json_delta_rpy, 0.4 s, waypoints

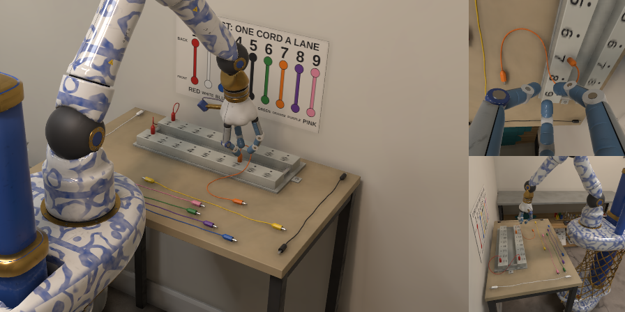R 503 -146 111, 18 -7 -98, 92 -33 19, 21, tips 0 -18 146, 16 10 147, -16 10 147. Base. Camera -867 -802 940, 78 39 -49, 47 -88 5

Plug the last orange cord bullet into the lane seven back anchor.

{"arm": {"position": {"x": -25.9, "y": -15.4, "z": -2.9}, "rotation": {"roll": 3.1, "pitch": 7.6, "yaw": 33.8}, "thumb": {"thumb_x": 0.0, "thumb_y": -0.3, "thumb_z": 0.1}, "index": {"index_x": 0.4, "index_y": -0.6, "index_z": 0.0}, "middle": {"middle_x": 0.3, "middle_y": -0.1, "middle_z": -0.1}}, "base": {"forward": 0.0, "left": -0.1, "turn_left": 0.0}}
